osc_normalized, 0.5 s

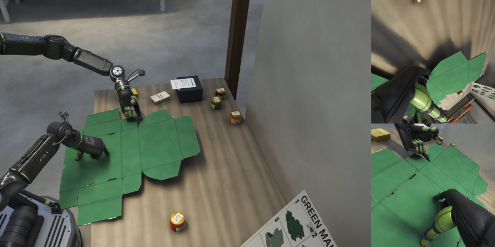R 452 47 31, -16 13 -98, 93 35 -10, 71, tips 13 -15 121, 21 102 126, 5 40 64, -9 37 59, -21 38 54. L 607 226 92, 36 -93 6, -19 -1 98, 75, tips 15 16 122, 20 -108 123, 6 -40 64, -9 -38 58, -21 -37 55. Base. Camera 824 -827 989, -1 75 -67, 100 2 1

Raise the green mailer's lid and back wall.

[-0.004, -0.003, -0.101, -0.002, 0.004, 0.000, -0.55, 0.000, 0.000, 0.000, 0.006, 0.029, -0.008, 0.000, 0.000, 0.000, 0.000, 0.000, 0.000, 0.000, 0.000, 0.000, -0.002, -0.001, 0.002, 0.000, 0.000, 0.000, -0.48, 0.000, 0.000, 0.000, 0.018, 0.013, 0.006, 0.000, 0.000, 0.000, 0.000, 0.000, 0.000, 0.000, 0.000, 0.000, 0.000, 0.000, 0.000]
